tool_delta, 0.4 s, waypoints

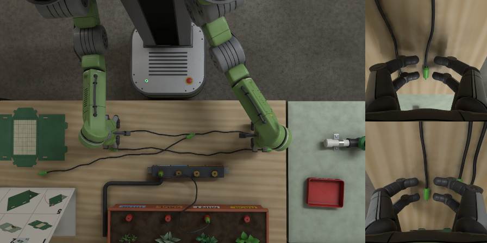R -302 1170 -18, 0 100 1, -1 1 -100, 26, tips 18 -21 131, 18 21 130, -18 21 131, -18 -21 131. L 264 1170 -28, 0 100 0, 1 0 100, 26, tips 18 21 130, 18 -21 130, -18 -21 130, -18 21 130. Base. Camera 1183, -2 100 2, 100 2 0

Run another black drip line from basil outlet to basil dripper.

R500500515500500500491t500504500i500495500m500495500r500505500 L500500515500500500492t500496500i500504500m500505500r500495500 B500500500
